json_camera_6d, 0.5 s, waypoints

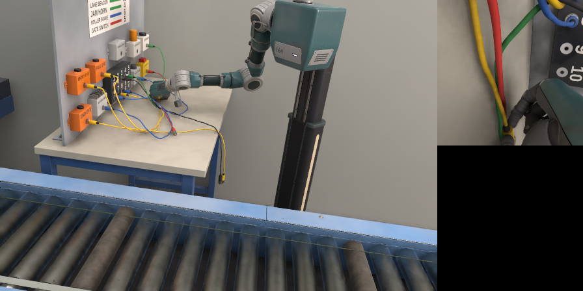R -290 -223 1865, -15 25 96, -99 -2 -15, 4, tips 17 31 108, 18 56 110, 7 45 63, -10 43 56, -22 42 51. Base. Camera 1486, 9 -90 -43
{"arm": {"position": [-0.290, -0.223, 1.865], "rotation": [0.024, 0.967, -0.253, -0.988, -0.015, -0.151], "gripper": 0.004, "thumb": [0.017, 0.031, 0.108], "index": [0.018, 0.056, 0.110], "middle": [0.007, 0.045, 0.063], "ring": [-0.010, 0.043, 0.056], "little": [-0.022, 0.042, 0.051]}, "base": [0.000, 0.000, 0.000]}

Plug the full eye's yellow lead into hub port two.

{"arm": {"position": [-0.298, -0.228, 1.863], "rotation": [0.024, 0.967, -0.253, -0.989, -0.014, -0.150], "gripper": 0.000, "thumb": [0.019, 0.044, 0.100], "index": [0.022, 0.041, 0.100], "middle": [0.007, 0.045, 0.063], "ring": [-0.010, 0.043, 0.056], "little": [-0.021, 0.041, 0.051]}, "base": [0.000, 0.000, 0.000]}
